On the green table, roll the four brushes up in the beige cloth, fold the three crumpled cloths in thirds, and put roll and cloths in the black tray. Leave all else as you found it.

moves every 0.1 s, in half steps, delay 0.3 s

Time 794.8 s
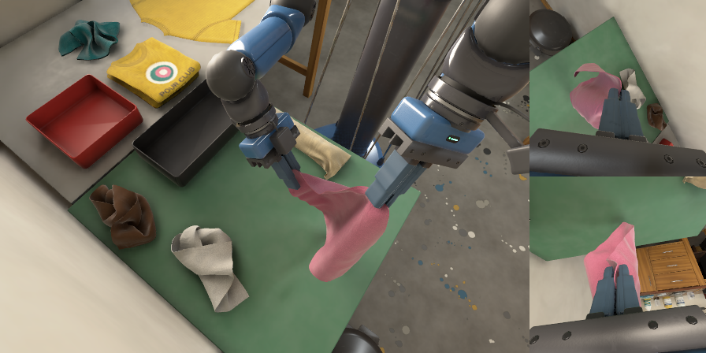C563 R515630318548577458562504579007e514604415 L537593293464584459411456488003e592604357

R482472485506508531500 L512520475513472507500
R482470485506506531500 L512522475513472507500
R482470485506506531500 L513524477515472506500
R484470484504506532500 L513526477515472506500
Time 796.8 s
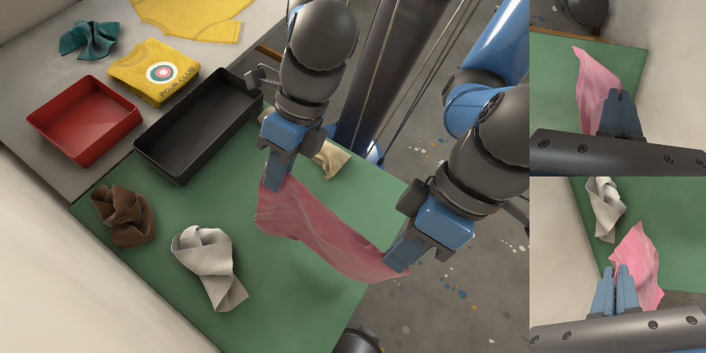C563 R503610308480591464555541573007e521596398 L545608277476591467446459426003e593602351

hold
hold
hold
hold
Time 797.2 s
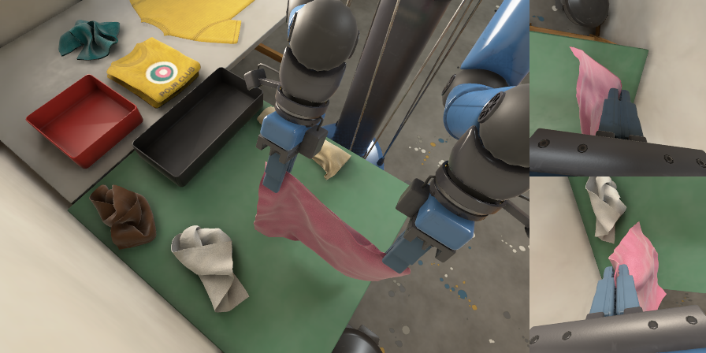C563 R503610308480591464555541573007e521596398 L545608277476591467446459426003e593602351

hold
hold
hold
hold
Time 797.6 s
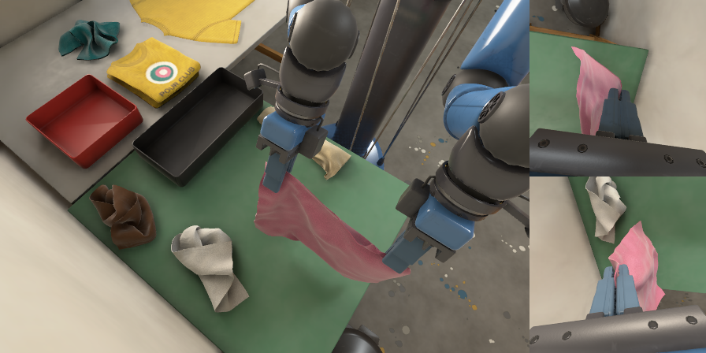C563 R503610308480591464555541573007e521596398 L545608277476591467446459426003e593602351

hold
R492504493 L493504490
R482508487499500503500 L486508483498500501500
R477512483500500504500 L482514480496500502500
R476516481501500506500 L481516478
R477516483 L481516478499500503500
